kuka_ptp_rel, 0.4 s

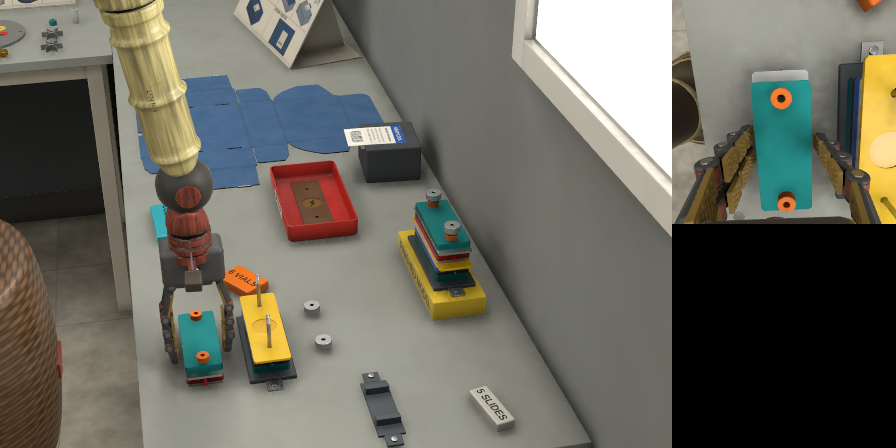R joints -4 11 52 107 1 10 -87, 410 27 29, 1 0 -100, 100 0 1, 68. Torso joints 292. Base. Camera 361 -1373 1059, 16 84 -51, 98 -19 -1

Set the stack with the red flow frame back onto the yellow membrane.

PTP_REL {A1 -0.01, A2 0.99, A3 0.14, A4 -0.76, A5 -0.30, A6 -0.01, A7 0.30}
GRIP(30.4)
